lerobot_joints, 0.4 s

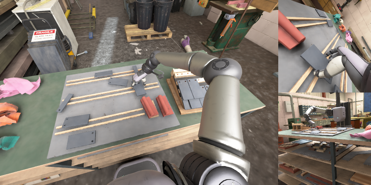R joints 113 38 46 77 -22 -59 -87, 532 -119 856, 0 1 -100, -7 100 1, 35, tips 13 7 105, 12 72 105, 6 37 54, -8 34 49. Torso joints 686. Base. Head -14 53. Camera 124 -20 1351, 59 -15 -80, -25 -97 0
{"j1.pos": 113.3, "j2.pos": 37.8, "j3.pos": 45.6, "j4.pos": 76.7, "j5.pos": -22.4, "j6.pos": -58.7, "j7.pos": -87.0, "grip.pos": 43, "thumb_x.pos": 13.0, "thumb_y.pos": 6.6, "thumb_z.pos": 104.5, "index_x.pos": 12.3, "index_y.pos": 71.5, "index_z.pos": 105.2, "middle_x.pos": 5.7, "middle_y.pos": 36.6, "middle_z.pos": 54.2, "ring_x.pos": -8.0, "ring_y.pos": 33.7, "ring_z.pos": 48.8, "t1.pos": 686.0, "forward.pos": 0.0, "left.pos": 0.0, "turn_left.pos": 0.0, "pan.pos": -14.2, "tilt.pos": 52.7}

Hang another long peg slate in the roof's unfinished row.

{"j1.pos": 123.6, "j2.pos": 43.5, "j3.pos": 43.5, "j4.pos": 80.3, "j5.pos": -23.5, "j6.pos": -65.5, "j7.pos": -83.5, "grip.pos": 25, "thumb_x.pos": 13.6, "thumb_y.pos": 23.1, "thumb_z.pos": 102.9, "index_x.pos": 13.7, "index_y.pos": 55.0, "index_z.pos": 103.5, "middle_x.pos": 5.7, "middle_y.pos": 37.6, "middle_z.pos": 53.2, "ring_x.pos": -8.1, "ring_y.pos": 34.7, "ring_z.pos": 47.8, "t1.pos": 686.1, "forward.pos": 0.0, "left.pos": 0.1, "turn_left.pos": 0.0, "pan.pos": -14.2, "tilt.pos": 52.7}
